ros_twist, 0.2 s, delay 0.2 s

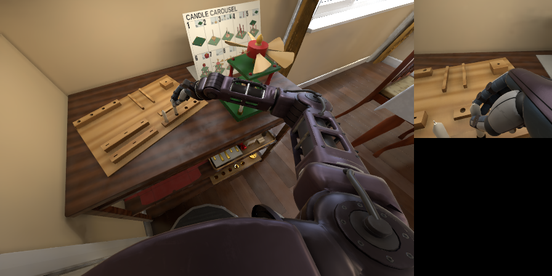R 564 18 90, -4 70 -71, 100 6 0, 9, tips 12 28 105, 20 49 106, 5 48 105, -8 33 53, -18 33 48. Base. Camera 120 -17 483, 53 -12 -84, -22 -98 0

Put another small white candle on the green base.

twist: {linear: {x: 0.000, y: 0.000, z: 0.000}, angular: {x: 0.00, y: 0.00, z: 0.00}}
gripper: {position: 0.000}
thumb: {thumb_x: 0.000, thumb_y: 0.000, thumb_z: 0.000}
index: {index_x: 0.000, index_y: 0.000, index_z: 0.000}
middle: {middle_x: 0.000, middle_y: 0.000, middle_z: 0.000}
ring: {ring_x: 0.000, ring_y: 0.000, ring_z: 0.000}
little: {little_x: 0.000, little_y: 0.000, little_z: 0.000}
cmd_vel: {linear: {x: 0.000, y: 0.000}, angular: {z: 0.00}}
